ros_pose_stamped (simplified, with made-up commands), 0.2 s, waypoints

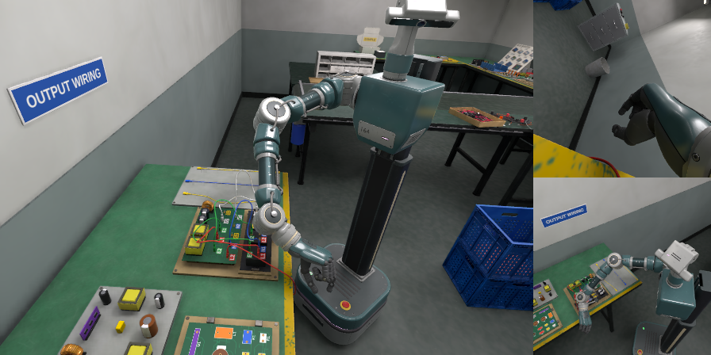R 522 207 803, 16 53 -83, -71 65 27, 10, tips 15 29 124, 15 65 125, 7 43 72, -10 41 63, -22 40 56. Base. Camera 942 457 1425, -55 -64 -54, -78 62 5
pose: {position: {x: 0.5217, y: 0.2070, z: 0.8032}, orientation: {x: -0.353, y: 0.890, z: 0.226, w: 0.181}}
gripper: {position: 0.0099}
thumb: {thumb_x: 0.0148, thumb_y: 0.0290, thumb_z: 0.1243}
index: {index_x: 0.0154, index_y: 0.0648, index_z: 0.1251}
middle: {middle_x: 0.0066, middle_y: 0.0430, middle_z: 0.0725}
ring: {ring_x: -0.0100, ring_y: 0.0408, ring_z: 0.0633}
little: {little_x: -0.0222, little_y: 0.0401, little_z: 0.0563}
base: {forward: 0.0000, left: 0.0000, turn_left: 0.000}

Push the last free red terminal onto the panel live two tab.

pose: {position: {x: 0.5216, y: 0.2070, z: 0.8032}, orientation: {x: -0.353, y: 0.890, z: 0.226, w: 0.181}}
gripper: {position: 0.0101}
index: {index_x: 0.0158, index_y: 0.0645, index_z: 0.1254}
middle: {middle_x: 0.0066, middle_y: 0.0431, middle_z: 0.0737}
ring: {ring_x: -0.0099, ring_y: 0.0404, ring_z: 0.0652}
little: {little_x: -0.0218, little_y: 0.0397, little_z: 0.0580}
base: {forward: 0.0000, left: -0.0001, turn_left: 0.000}
